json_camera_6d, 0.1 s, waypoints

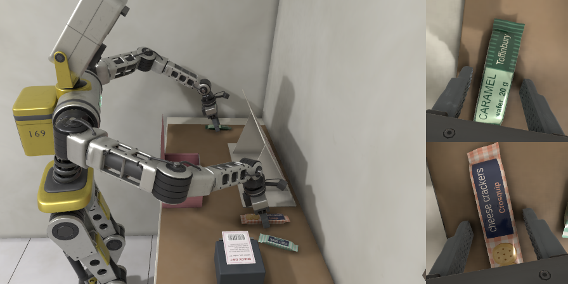R 169 248 1107, 29 80 53, 8 53 -85, 59. L 21 -79 1621, 29 82 50, 0 52 -85, 55. Base. Camera 808, 6 -85 -52
{"right": {"position": [0.169, 0.248, 1.107], "rotation": [0.955, -0.282, -0.089, 0.077, 0.528, -0.846], "gripper": 0.059}, "left": {"position": [0.021, -0.079, 1.621], "rotation": [0.957, -0.246, -0.154, -0.003, 0.524, -0.852], "gripper": 0.055}, "base": [0.000, 0.000, 0.000]}

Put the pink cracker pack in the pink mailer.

{"right": {"position": [0.169, 0.248, 1.106], "rotation": [0.955, -0.283, -0.085, 0.080, 0.527, -0.846], "gripper": 0.059}, "left": {"position": [0.021, -0.079, 1.621], "rotation": [0.957, -0.242, -0.161, -0.011, 0.523, -0.852], "gripper": 0.055}, "base": [0.000, 0.000, 0.000]}
